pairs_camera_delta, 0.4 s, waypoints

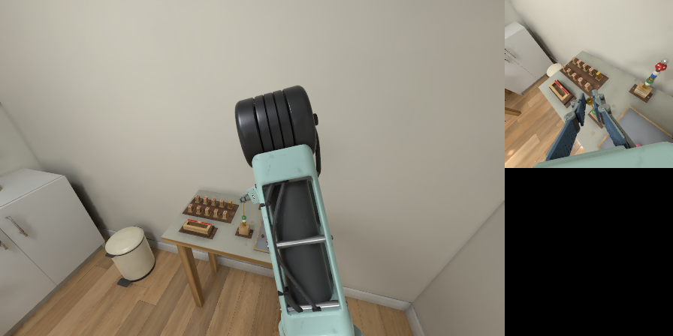R -33 130 812, -48 31 82, 75 -33 57, 17. Base. Camera 754, 0 -85 -52

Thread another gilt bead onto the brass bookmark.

position x=-1 y=+16 z=+10 rotation rx=+0.1 ry=+0.0 rz=+0.1 grip=-3 | base forward=+0 left=+0 turn_left=+0.0
